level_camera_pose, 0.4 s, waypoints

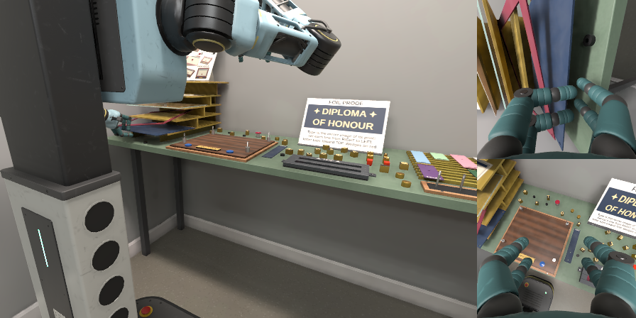R 57 -104 966, 8 79 61, 99 0 -13, 79, tips 18 -48 131, 19 48 131, -19 48 131, -19 -48 131. L -512 200 1167, 47 47 75, -24 89 -40, 5, tips 19 37 131, 19 16 106, -19 16 106, -19 36 131. Base. Camera 1074, 0 29 96, 100 -2 0
R514474491508579561599500487079t500500500i500500500m500500500r500500500 L372550542547547575476589460005t500500500i500500500m500500500r500500500 B500500500

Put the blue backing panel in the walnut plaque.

R514474492508579561599500487080m500500501 L379552551547547575476588460005i500499500m500499500
